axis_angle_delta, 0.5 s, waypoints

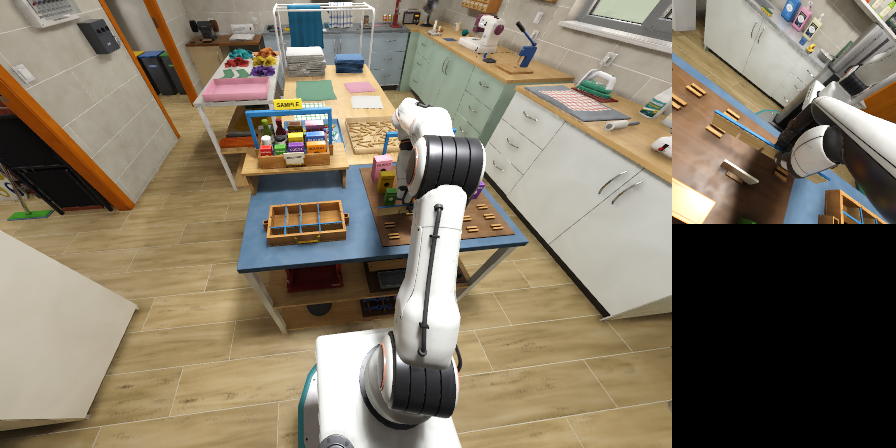R 558 -186 116, -1 0 -100, -100 -6 1, 0, tips 20 56 176, 30 75 178, 11 75 177, -14 58 84, -30 58 75. Base. Camera 19 147 686, 64 -7 -76, -11 -99 0

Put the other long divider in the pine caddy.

position: 0.7 5.2 2.0; rotation: -0.02 0.01 1.00 20.3; thumb: 0.6 3.9 -1.9; index: -0.2 -2.2 -1.0; middle: -0.3 -1.8 -1.0; ring: -0.1 0.3 -0.4; little: 0.0 0.2 -0.3
base: 0.0 0.0 0.0
